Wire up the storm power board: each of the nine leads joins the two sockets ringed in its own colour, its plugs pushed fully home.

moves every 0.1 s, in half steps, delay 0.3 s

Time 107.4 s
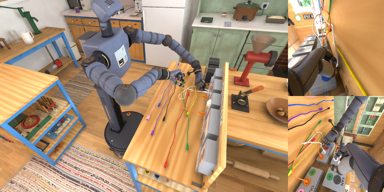C545 R555660434576557470537500593012t515527624i515566625m506543574r490540566l479539559e476607358 L610706469564557448561503579002t514465623i516441625m506455563r490457556l478458551e540638549

Lt501496499i500503499m500501502l501501502
Lt502491498i501508498l500500501
Lt502486496i502513496m500499500r500500499l500499499
Li502514495m500499498r500499498
Lt503486495l500499498
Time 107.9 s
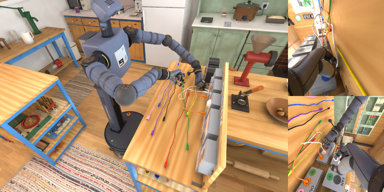C545 R555660434576557470537500593012t515527624i515566625m506543574r490540566l479539559e476608358 L610706469564557448561503579002t514465623i516441624m507456565r490458559l479460553e540638549

Li503514495m500499498r500499498
hold
L501510502501500502500t503488496i502513496
L501510502498500505500t502492498i501510497
